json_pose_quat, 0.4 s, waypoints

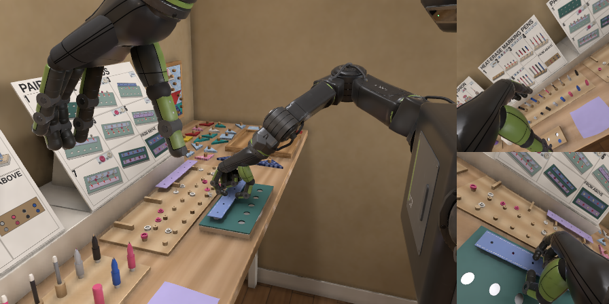R 469 -179 24, 1 13 -99, 100 -5 0, 10, tips 17 30 106, 18 64 108, 6 45 63, -10 44 56, -22 42 51. L 424 285 327, 0 0 -100, -100 0 0, 96, tips 15 12 123, 21 -106 124, 4 -106 125, -13 -107 122, -28 -104 102. Base. Camera 214 566 435, 31 -89 -34, -94 -33 0
{"right": {"position": [0.469, -0.179, 0.024], "rotation": [0.044, -0.723, -0.688, -0.047], "gripper": 0.010, "thumb": [0.017, 0.030, 0.106], "index": [0.018, 0.064, 0.108], "middle": [0.006, 0.045, 0.063], "ring": [-0.010, 0.044, 0.056], "little": [-0.022, 0.042, 0.051]}, "left": {"position": [0.424, 0.285, 0.327], "rotation": [0.001, 0.707, -0.707, 0.000], "gripper": 0.096, "thumb": [0.015, 0.012, 0.123], "index": [0.021, -0.106, 0.124], "middle": [0.004, -0.106, 0.125], "ring": [-0.013, -0.107, 0.122], "little": [-0.028, -0.104, 0.102]}, "base": [0.000, 0.000, 0.000]}

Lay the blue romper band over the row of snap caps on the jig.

{"right": {"position": [0.470, -0.179, 0.020], "gripper": 0.000, "thumb": [0.018, 0.034, 0.104], "index": [0.019, 0.059, 0.105], "ring": [-0.010, 0.043, 0.056], "little": [-0.021, 0.042, 0.051]}, "left": {"position": [0.423, 0.285, 0.327]}}
